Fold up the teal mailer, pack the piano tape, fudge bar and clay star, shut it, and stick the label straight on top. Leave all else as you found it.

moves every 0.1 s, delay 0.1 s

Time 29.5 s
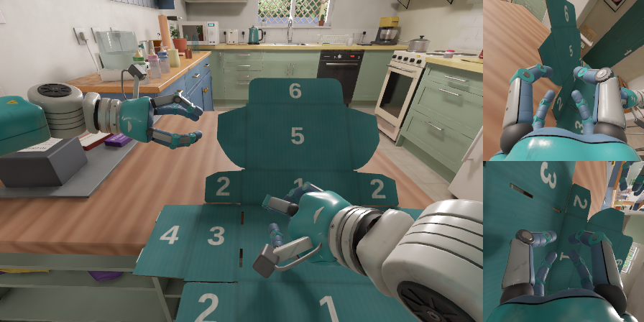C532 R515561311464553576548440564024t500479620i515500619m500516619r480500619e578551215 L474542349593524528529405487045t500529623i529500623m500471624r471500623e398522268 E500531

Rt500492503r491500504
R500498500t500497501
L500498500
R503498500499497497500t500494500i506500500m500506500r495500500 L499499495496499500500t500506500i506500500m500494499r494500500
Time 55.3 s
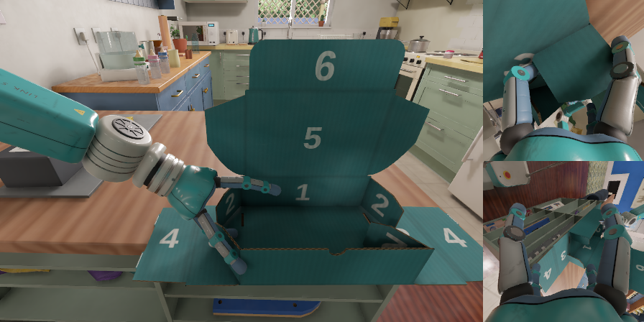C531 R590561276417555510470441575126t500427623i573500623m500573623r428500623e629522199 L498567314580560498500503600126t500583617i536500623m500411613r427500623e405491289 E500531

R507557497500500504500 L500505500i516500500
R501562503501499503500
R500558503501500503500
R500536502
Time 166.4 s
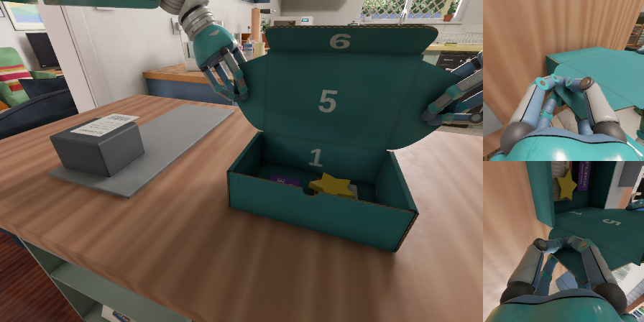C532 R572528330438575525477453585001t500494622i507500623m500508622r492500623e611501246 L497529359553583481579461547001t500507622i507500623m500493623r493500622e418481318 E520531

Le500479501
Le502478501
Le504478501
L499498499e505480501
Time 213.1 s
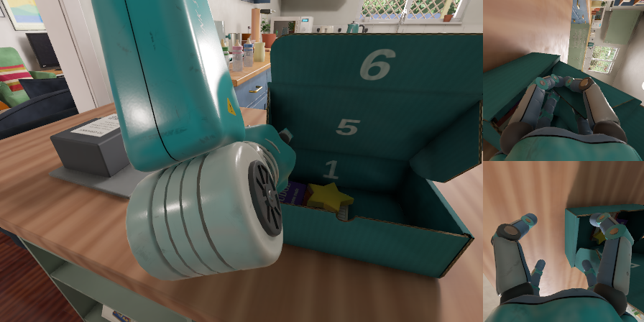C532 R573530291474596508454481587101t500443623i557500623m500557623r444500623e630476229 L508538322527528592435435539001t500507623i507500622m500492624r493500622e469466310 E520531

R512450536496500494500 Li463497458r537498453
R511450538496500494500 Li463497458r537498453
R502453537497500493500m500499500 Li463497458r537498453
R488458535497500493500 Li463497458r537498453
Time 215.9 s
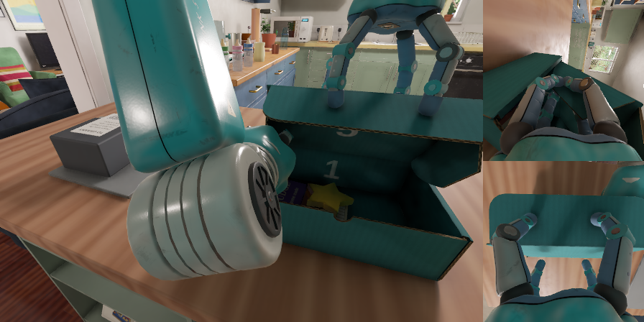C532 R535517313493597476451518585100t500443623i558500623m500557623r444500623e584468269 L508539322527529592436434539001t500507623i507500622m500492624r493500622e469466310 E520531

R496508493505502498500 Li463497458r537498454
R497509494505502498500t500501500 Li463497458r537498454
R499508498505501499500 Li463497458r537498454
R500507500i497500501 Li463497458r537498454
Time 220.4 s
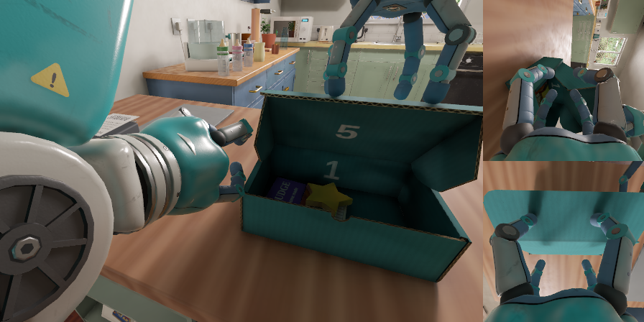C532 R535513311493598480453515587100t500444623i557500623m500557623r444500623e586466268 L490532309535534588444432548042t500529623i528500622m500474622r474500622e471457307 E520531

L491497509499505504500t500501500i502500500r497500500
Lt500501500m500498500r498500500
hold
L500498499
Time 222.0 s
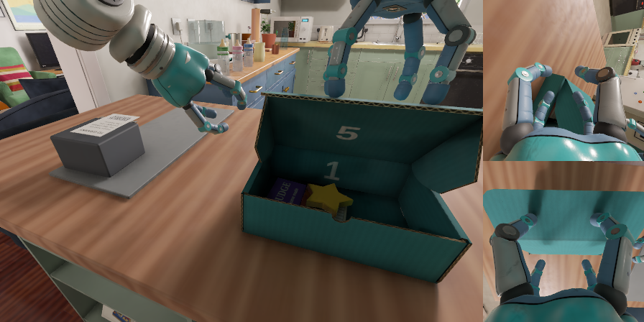C532 R535513311493598480453515587100t500444623i557500623m500557623r444500623e586466268 L492529345559570540523438575050t500531623i532500623m500468623r469500623e424431310 E520531

L531505524491528518500
L544509518492527517500
L551511512493523515500
L548511508494519512500
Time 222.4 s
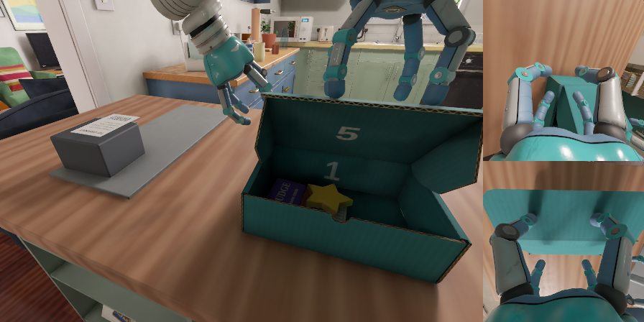C532 R535514311493598480453515587100t500444623i557500623m500557623r444500623e586466268 L509534353548587508565458564050t500532623i532500623m500468623r469500623e438442315 E520531

Ri498500501 L543511506494517510500
L538521502495514509500
L535533497497511507500
L528539492498508504500
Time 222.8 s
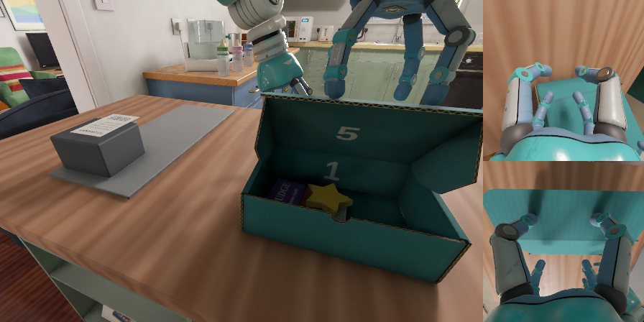C532 R535513311493598480453515587100t500444623i557500623m500557623r444500623e586466268 L527544354535593492583473550050t500532623i532500623m500468623r469500623e460463314 E520531

L518539490499505502500
R498503497496501501500 L508530490500502501500
R497507495492502502500 L501520491
R497509496494502501500i498500500 L498509495501500500500
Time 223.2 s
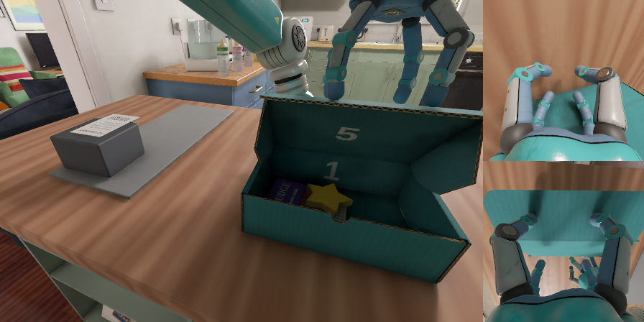C532 R534515310492597475454518587100t500444623i557500623m500557623r444500623e586466268 L532557350533594489585476546050t500532623i532500623m500468623r469500623e467476310 E520531

R498509497 L498503498
R499509497502500499500
R500509498505500498500
R501509500508500497500
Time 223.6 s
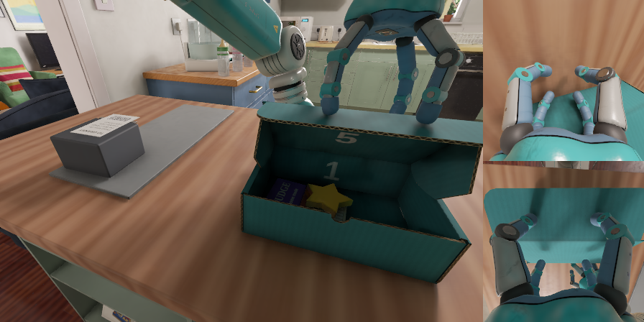C532 R534519309492596475455519587100t500444623i558500623m500557623r444500623e586470268 L531559349532594489586476546050t500532623i532500623m500468623r469500623e467477310 E520531

R501510501509500497500
R500507500506501498500i495500501e504498499
R500503500503501498500i494500501
hold
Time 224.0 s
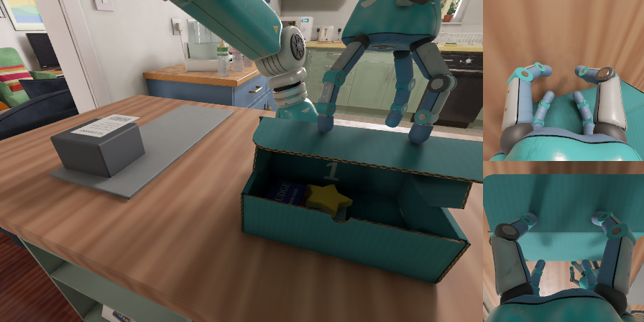C532 R534522310494598482455513588100t500443623i559500623m500557623r444500623e588470268 L531559349533594489586476546050t500532623i532500623m500468623r469500623e467477310 E520531

Ri493500501
hold
R500496497502500500500i492500501
R500493493503500500500
R498494487503500499500i493500501 L500498499
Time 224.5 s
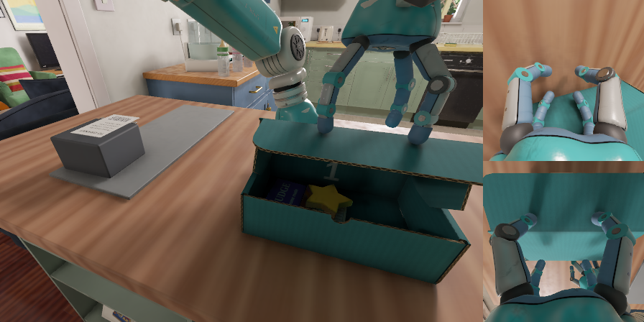C532 R534522309494598484455512588100t500443623i558500623m500557623r444500623e589469267 L531560349533594489586476546050t500532623i532500623m500468623r469500623e467477310 E520531

R495496483503500499500
R493500482503500499500
R494504483504500498500i501500500
R496507487510500496500i502500500
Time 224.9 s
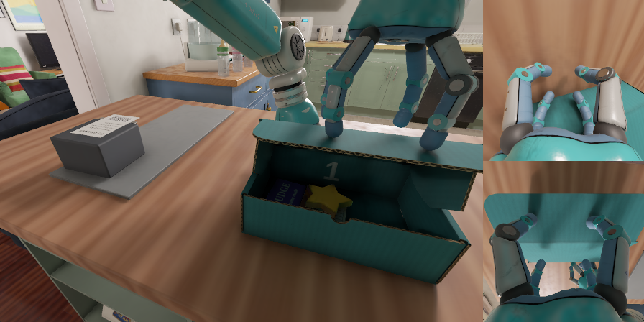C532 R532521303495599489455508589100t500444623i551500624m500557623r444500623e593468265 L531559349533594489586476546050t500532623i532500623m500468623r469500623e467477310 E520531

R497509492517500494500i504500500
R499510496518500494500i504500500
R500510499515500495500i504500500
R500510502511500496500i503500500
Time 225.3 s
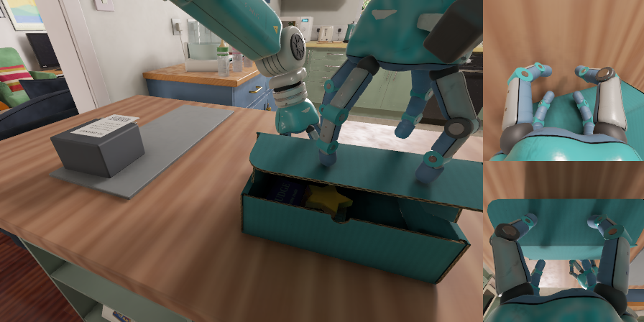C532 R531525300503599512455491589100t500444623i555500624m500557623r444500623e596468264 L531559349533594489586476546050t500532623i532500623m500468623r469500623e467477310 E520531

R501509504508501497500
R501505503
R500501501502500499500i498500500
R500500501
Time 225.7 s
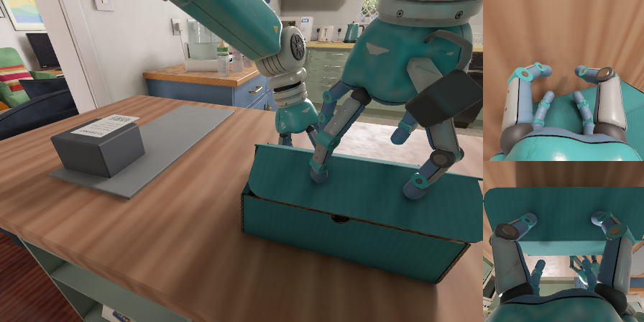C532 R532528302506598521455484588100t500443623i559500623m500557623r444500623e596468264 L531559349533594489586476546050t500532623i532500623m500468623r469500623e467477310 E520531

Ri497500500
R501499500500500500500t500497501i501500500m500503500r496500500
R500499499497500500500t500488500i510500500m500512499r488500500
R499499498493500501500t500485500i513500500m500514500r487500500
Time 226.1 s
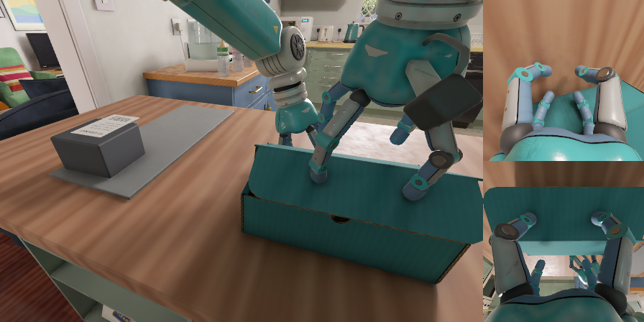C532 R532528302506598521455484588104t500441623i560500623m500558623r441500623e595469264 L531559349533594489586476546050t500532623i532500623m500468623r469500623e467477310 E520531

R498499496491499503500t500487499i511500500m500510500
R498501495490500504500t500492498i507500499r496500500
R498502495490500503500t500497499
R498502495491500503500t500500499
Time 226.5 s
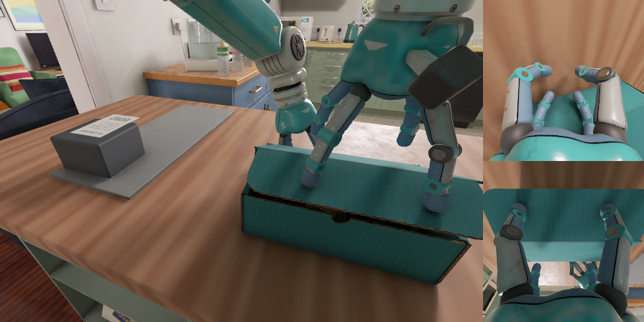C532 R531529300502600507455495589126t500426622i572500623m500571623r429500623e595471265 L531560349533594489586476546050t500532623i532500623m500468623r469500623e467477310 E520531

R498503494493500502500t500503501i501500500
R498504494496500501500t500503501
R498502496498500501500t500503501i499500500e500501500
R499500498e500499500
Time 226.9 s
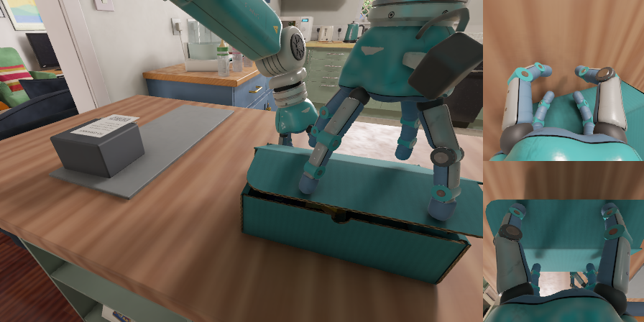C532 R530530298499600498455502589126t500428623i573500623m500571623r429500623e594472265 L531560349533594489586476546050t500532623i532500623m500468623r469500623e467477310 E520531

R500499499i499500500e500499500
Ri499500500e500500500
hold
Rt500501501i498500501
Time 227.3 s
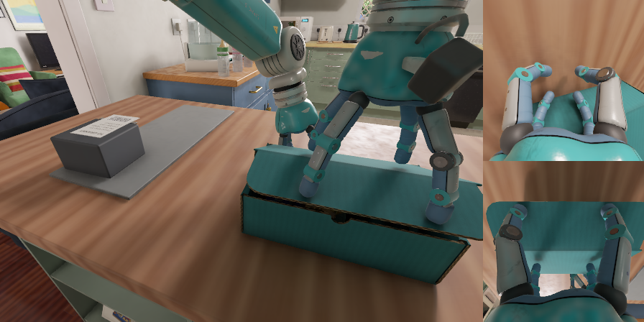C532 R530531298498600497455502589126t500429623i572500623m500571623r429500623e594472265 L531560349533594489586476546050t500532623i532500623m500468623r469500623e467477310 E520531

R500500499502500499500
R499502499504500498500
R499503500507500497500t500502500i499500500
R500504500509500497500
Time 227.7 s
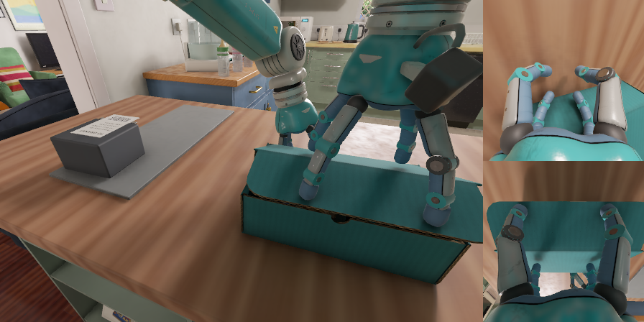C532 R530532298500600501455500589126t500429623i572500623m500571623r429500623e594472265 L531560349533594489586476546050t500532623i532500623m500468623r469500623e467477310 E520531

R501505501510500497500i498500500
R501505502509500497500
R501505503508500497500i498500501
R501504504508500498500
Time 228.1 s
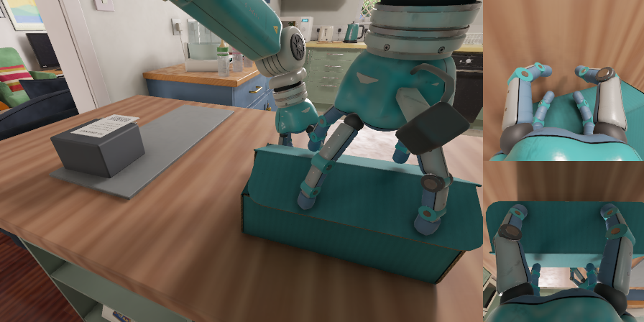C532 R531534299505599514455490589126t500429623i572500622m500571623r429500623e595472265 L531559349533594489586476546050t500532623i532500623m500468623r469500623e467477310 E520531

R501503505506500498500t500502501i497500502
R502503506504500499500
R503502507i496500501
R503500508499500500500i496500501
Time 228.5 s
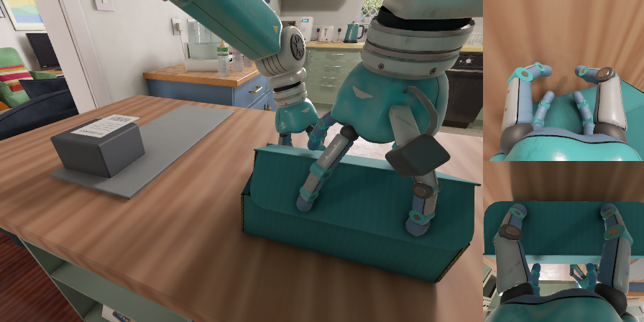C532 R531536301507597521454484588126t500428623i572500623m500571623r429500623e594472265 L531559349533594489586476546050t500532623i532500623m500468623r469500623e467477310 E520531

R503499508498501500500t500503501
hold
R500498501500500500500t500503501i495500502
hold
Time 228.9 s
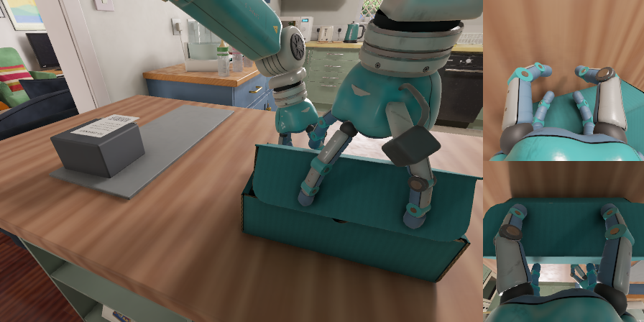C532 R532536304507598519454486588126t500429623i572500623m500571623r429500623e594472265 L531559349533594489586476546050t500532623i532500623m500468623r469500623e467477310 E520531

Rt500503501 Lr499500500
R501498502500500501500t500501501i490500501m500493500r508500500
R502497504498500501500t500501500i487500500m500488500r512500500
R502496505497500501500i493500501m500489500r512500500
R502496505497500501500t500506502i491500503m500496502r505500502 Lr498500501
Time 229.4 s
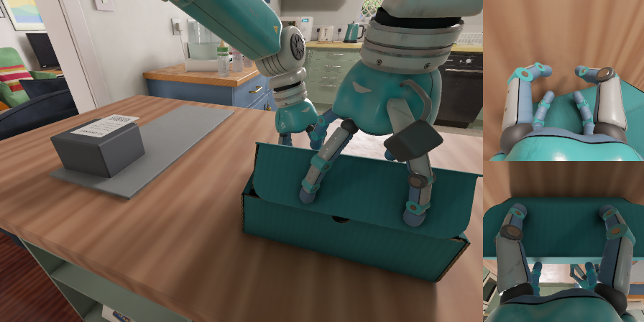C532 R532535305506598517454487588122t500428623i569500622m500564623r437500623e594472265 L531559349533594489586476546050t500532623i532500623m500468623r469500623e467477310 E520531

R503496505t500509503i488500504m500496502r504500502
R503497505499501500500t500511503i484500504m500493502r506500502
R503498506498501500500t500510502r507499501
R502499506498500501500t500508501m501494501 Lr499500500
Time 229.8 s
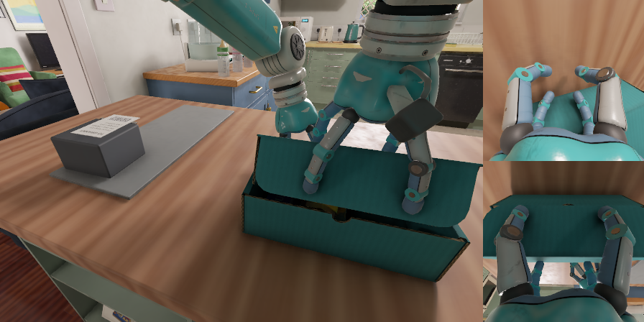C532 R533534306505599515454489588117t500432624i568500623m500562624r440500624e594472265 L531559349533594489586476546050t500532623i532500623m500468623r468500624e467477310 E520531

R502499505i487499502m501494501r506499501
R502500504i488499501m501495500r505499500
R503500504t500506500i488499501m501495500r506499500 Lr499500499
R503501504t500507500i488499501m501495500r506499500
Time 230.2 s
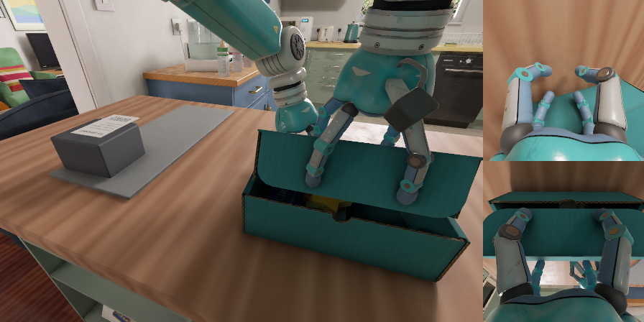C532 R533534308504599513454490588110t500435624i564500624m500558625r443500624e594472265 L531559349533594489586476546050t500532623i532500623m500468623r468500624e467477310 E520531

Rt500508500i487499501m501495500r506499500
R501501501t500508501i486499501m502495500r506499500 Lm500499501
Rt500509501i485499501m502493500r508499500
Rt500510501i484499501m502490500r510499500
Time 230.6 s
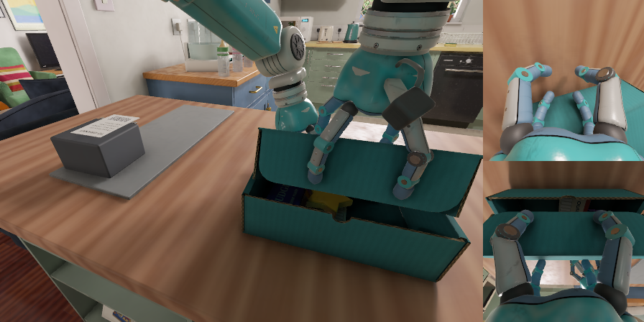C532 R534534309504599513454490588104t500438623i561500623m500555624r445500624e593472265 L531559349532594489585476546050t500532623i532500623m500468623r469500623e467477310 E520531

Rt500510501i482499501m502488500r513499500
Rt500511500i482499500m502486500r515499500 Lm500501499
Rt500511499i481499499m502484499r517499499
Rt500511500i481499499m502482499r518499499
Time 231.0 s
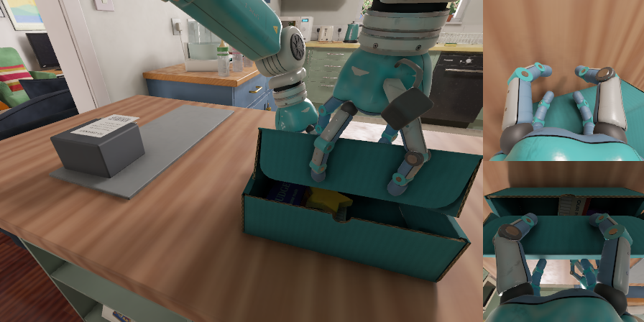C532 R534534309504599514454490588093t500446624i554500624m500552624r449500623e593472265 L531560349532594489585476546050t500532623i532500623m500468623r469500623e467477310 E520531

Rt500511499i480499498m502481498r520499498
Ri483499498m501484498r518499498
Rt500505499i488500499m501489499r512500499 Lr498500501
R501504497i492500499m500492500r510500500
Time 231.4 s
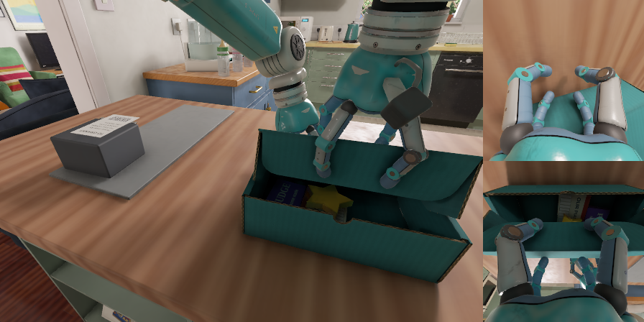C532 R534534310505599515454489588079t500453623i547500624m500546623r454500623e593472265 L531560349533594489586476546050t500532623i532500623m500468623r468500623e467477310 E520531

R501507497t500502500i493500499m500494500r508500500 Lr501500500
R501510497500500499500t500501500i495500499m500496500r506500500
R501513497503500499500t500501500i496500499m500498500r504500500e502503499
R500513494506500498500t500500499i497500500r503500501 Lr501500500
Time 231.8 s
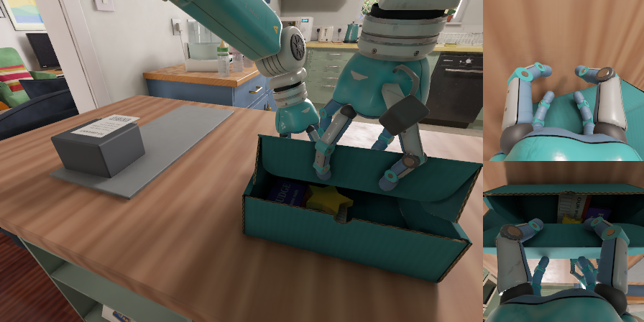C532 R534536310506598518454487588079t500452623i547500623m500545622r455500623e594472265 L531559349533594489586476546050t500532623i532500623m500468623r468500623e467477310 E520531

R499513491507500498500t500501500m500500501r502500501
R499510491504500499500t500500501i497500500
hold
Ri497500499r502500500
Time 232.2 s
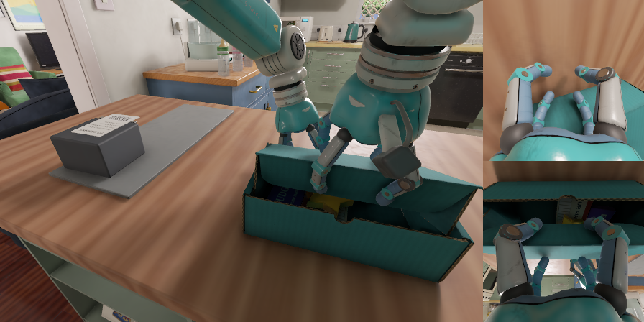C532 R534538308509595529454479586081t500451623i548500624m500546623r454500623e594472265 L531559349533594489586476546050t500532623i532500623m500468623r468500623e467476310 E520531

Rt500500499m500499500
R500503496
hold
R500503496i498500500m500499500r502500500
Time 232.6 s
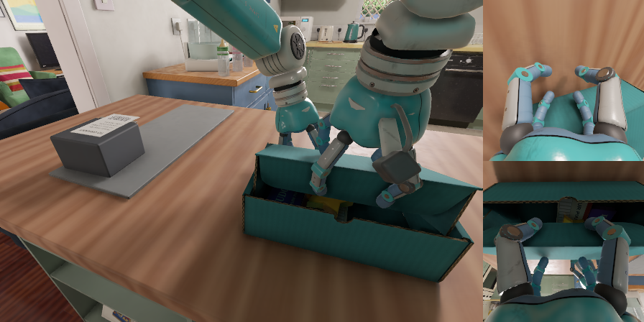C532 R534538308509595529454478586082t500451623i549500623m500547623r453500622e594473265 L531559349533594489586476546050t500532623i532500623m500468623r468500623e467476310 E520531

Ri499500500m500500501r501500500
R500504495t500499500i501500500m500501500r499500500
R500504494496499501500t500497501i502500500m500503501r497500501
R499504494494499501500t500496501i503500500m500503501r497500501
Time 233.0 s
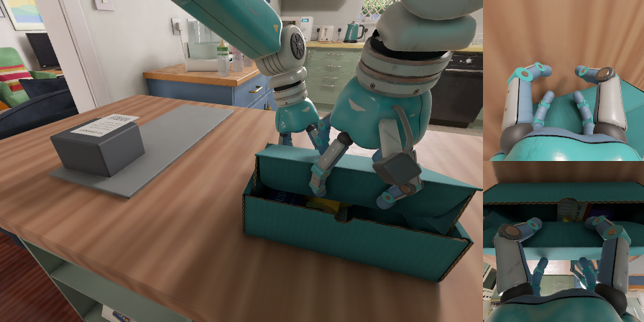C532 R534539308509596528453479586086t500450623i551500623m500550623r451500622e594473265 L531559349533594489586476546050t500532623i532500623m500468623r468500623e467476310 E520531

R499503493494500501500t500493500i506500500m500507500r493500501
R498504492493500502500t500490499i509500499m500510500r490500500
R497504491490500503500t500490499i509500499m500509500r491500500
R497504491489500504500t500493499i507500499r494500500
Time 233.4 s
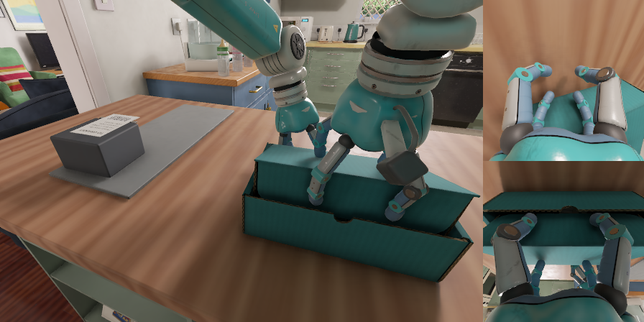C532 R533540305507598520454485587108t500439623i560500623m500561622r439500622e594474265 L531559349533594489586476546050t500532623i532500623m500468623r468500623e467476310 E520531

R497504491489500504500t500499500
R497505491489500503500t500503500i499500500m500499501r500500501
R497505492490500503500t500504500i496500500m500497501r503500501
R497505494491499503500m500494501r504500501
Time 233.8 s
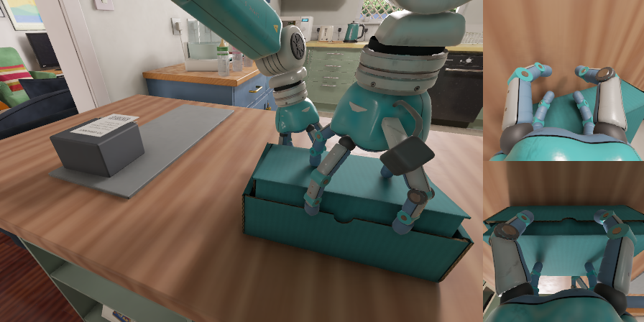C532 R532541303503600508454494589113t500439623i562500623m500566622r435500622e594475265 L531559349533594489586476546050t500532623i532500623m500468623r468500623e467476310 E520531

R498506496493499502500m500493501r506500501
R499505497494500502500m500492501r507500501
Rm500492501r507500501
R499502497m500492501r508500501
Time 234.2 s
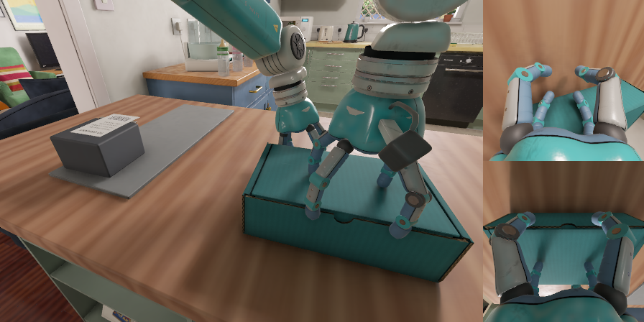C532 R532543302500600500454500589108t500441623i559500623m500562622r437500623e593478265 L531559349533594489586476546050t500532623i532500623m500468623r468500623e467476310 E520531

Rm500492501r508500501
Rr508500501
R499502497m500493501r507500501
R500504498497499501500m500493502r507500502
R500505498496499501500m500493502
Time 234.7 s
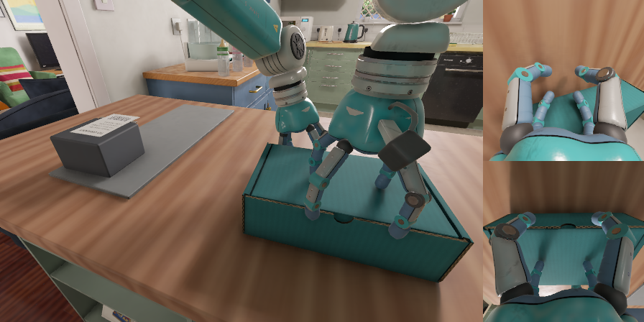C532 R532543302500600500454500589104t500441623i559500623m500559623r441500623e593478265 L531559349533594489586476546050t500532623i532500623m500468623r468500623e467476310 E520531

Rr506500501
hold
Rr504500500
Rm500496501
R499499497t500505500i494500500m500494500r506500500 L500492501t500493500i494500500m500506500r507500500
